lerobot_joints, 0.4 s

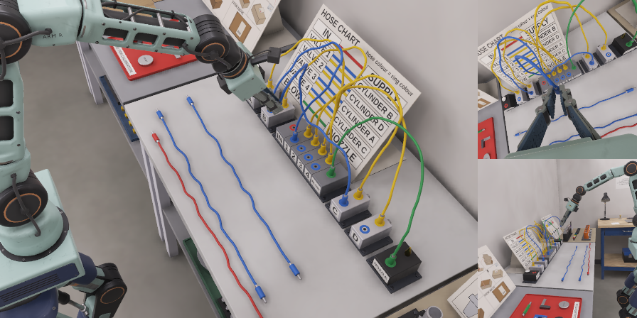R joints -13 10 -17 105 12 33 0, 607 -10 293, 55 4 -83, -15 -98 -14, 12. Torso joints 376. Base. Camera 149 -757 1121, 29 58 -76, 90 -44 0
{"j1.pos": -12.9, "j2.pos": 9.5, "j3.pos": -17.3, "j4.pos": 105.4, "j5.pos": 12.4, "j6.pos": 32.6, "j7.pos": -0.5, "grip.pos": 9, "t1.pos": 375.9, "forward.pos": 0.0, "left.pos": 0.0, "turn_left.pos": 0.0}

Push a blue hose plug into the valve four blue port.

{"j1.pos": -2.6, "j2.pos": 17.9, "j3.pos": -8.3, "j4.pos": 110.0, "j5.pos": 25.3, "j6.pos": 14.3, "j7.pos": -21.0, "grip.pos": 0, "t1.pos": 375.8, "forward.pos": 0.0, "left.pos": 0.0, "turn_left.pos": 0.0}
